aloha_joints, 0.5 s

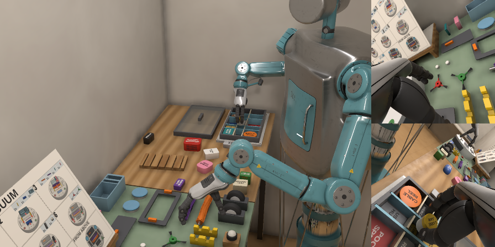R joints -46 35 48 110 93 -83 -88, 173 -458 854, 2 0 -100, 47 88 0, 22, tips 15 27 124, 24 64 125, 6 63 125. L joints 27 25 -19 107 17 -84 24, 524 239 907, 0 0 -100, -100 0 0, 96, tips 15 12 123, 21 -106 124, 4 -106 125. Torso joints 344. Base. Camera 758 1203 1668, -18 -89 -43, -98 21 -3
[0.475, 0.436, -0.337, 1.871, 0.302, -1.461, 0.427, 1.00, 0.015, 0.012, 0.123, 0.021, -0.106, 0.124, 0.004, -0.106, 0.125, -0.795, 0.617, 0.837, 1.922, 1.617, -1.445, -1.532, 0.23, 0.015, 0.027, 0.124, 0.024, 0.064, 0.125, 0.006, 0.063, 0.125, 0.344, 0.000, 0.000, 0.000]

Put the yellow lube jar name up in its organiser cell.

[0.475, 0.436, -0.337, 1.872, 0.303, -1.461, 0.427, 1.00, 0.015, 0.012, 0.123, 0.021, -0.106, 0.124, 0.004, -0.106, 0.125, -0.769, 0.587, 0.790, 1.882, 1.593, -1.406, -1.599, 0.07, 0.016, 0.037, 0.122, 0.023, 0.058, 0.124, 0.006, 0.058, 0.123, 0.344, 0.000, 0.000, 0.000]
